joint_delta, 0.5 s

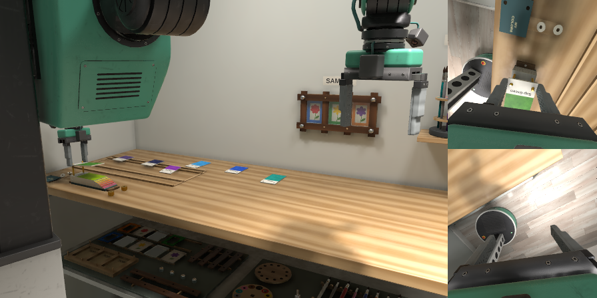R joints 0 125 -20 132 -73 53 -151, 362 -448 321, 0 0 -100, 0 -100 0, 110. L joints 59 105 -107 107 93 -44 -74, 233 619 80, -4 -12 -99, 94 34 -8, 58. Torso joints 822. Base. Camera -257 -757 424, 64 73 -22, 75 -66 -1

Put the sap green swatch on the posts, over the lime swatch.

L494487489488501518499490 B500500500
